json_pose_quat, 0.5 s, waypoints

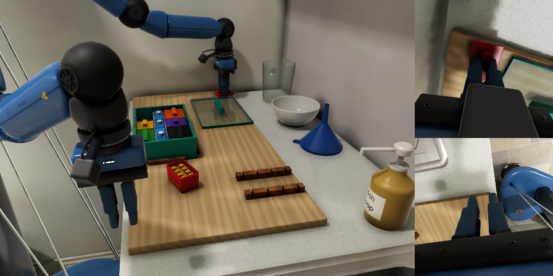R 310 -408 111, 4 -4 -100, -100 0 -4, 17. L 645 348 40, 1 0 -100, 15 -99 0, 11. Base. Camera 369 -827 445, 16 88 -45, 98 -18 -2
{"right": {"position": [0.310, -0.408, 0.111], "rotation": [0.002, -0.707, 0.707, -0.027], "gripper": 0.017}, "left": {"position": [0.645, 0.348, 0.040], "rotation": [0.000, 0.997, 0.073, 0.003], "gripper": 0.011}, "base": [0.000, 0.000, 0.000]}

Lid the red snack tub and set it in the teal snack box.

{"left": {"position": [0.646, 0.347, 0.056], "rotation": [0.000, 0.997, 0.073, 0.002], "gripper": 0.000}}
